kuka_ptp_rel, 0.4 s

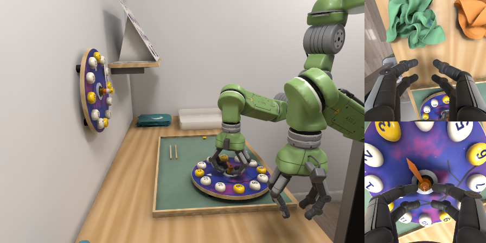R joints -30 11 42 57 125 141 6, 502 47 54, 0 0 -100, -87 50 0, 24, tips 18 -20 130, 18 20 131, -18 18 130, -18 -18 130. L joints 22 -27 85 57 112 158 -101, 431 339 123, 0 0 -100, 98 -18 0, 29, tips 19 23 147, 18 -23 146, -18 -23 146, -18 22 146. Torso joints 693. Base. Camera 697 784 463, -5 -96 -29, -100 6 -2

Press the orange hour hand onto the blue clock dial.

R: PTP_REL {A1 -0.03, A2 -0.25, A3 1.29, A4 -0.36, A5 -1.01, A6 1.35, A7 -0.99}
R: GRIP(24.3)
R: SET_ring({ring_x 0.0, ring_y -1.1, ring_z 0.4})
L: GRIP(29.2)
